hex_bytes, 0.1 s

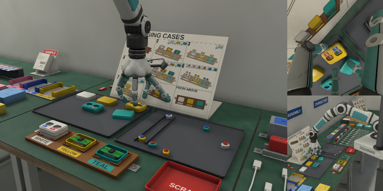R -20 321 842, 0 100 -1, -66 -1 -75, 69, tips 0 -43 147, 113 -37 129, 25 35 147, -25 34 147, -113 -37 129. Base. Camera 370, 1 35 94, 100 -2 0

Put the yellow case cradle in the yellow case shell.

7FF800833800800800907800800800800800800800800800800800800800800800800800800
